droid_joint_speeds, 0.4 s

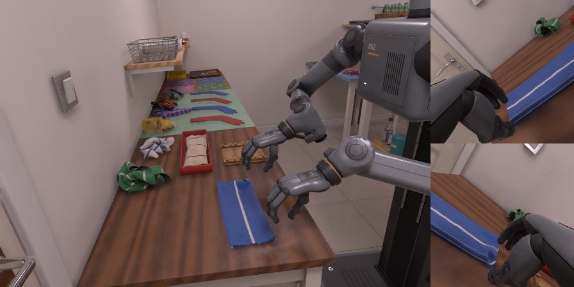R joints 32 41 -75 121 -15 -81 89, 488 -22 870, 31 1 -95, 95 3 31, 46, tips 17 15 124, 26 78 124, 6 78 124, -15 78 121. L joints -18 38 -25 132 -14 -55 49, 471 224 873, 31 1 -95, -95 -3 -31, 33, tips 17 -22 124, 26 -72 124, 6 -71 124, -15 -72 121. Torso joints 663. Base. Camera 632 783 1325, -1 -91 -41, -100 5 -8

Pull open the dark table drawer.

[-0.08, 0.10, -0.04, 0.15, -0.10, -0.04, 0.03, 0.55, 0.000, 0.006, 0.000, 0.000, 0.000, 0.000, 0.000, -0.003, 0.000, 0.000, -0.004, 0.000, 0.00, 0.00, 0.00, 0.00, -0.01, 0.00, 0.00, 0.66, 0.000, 0.000, 0.000, 0.000, 0.000, 0.000, 0.000, 0.000, 0.000, 0.000, 0.000, 0.000, 0.001, 0.000, 0.000, 0.000]
